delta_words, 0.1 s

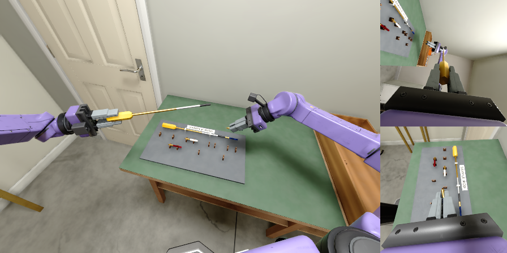R 182 469 432, -69 71 15, 13 -8 99, 7. L -240 340 361, 98 0 22, -2 -100 7, 22. Base. Head -12 47. Camera 636, 0 73 68, 100 0 0

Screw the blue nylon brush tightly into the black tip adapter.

R left 22 up 78 away 5 tipaway 5 ccw 9 close 7 L up 1 tipaway 0 close 22 B500500500
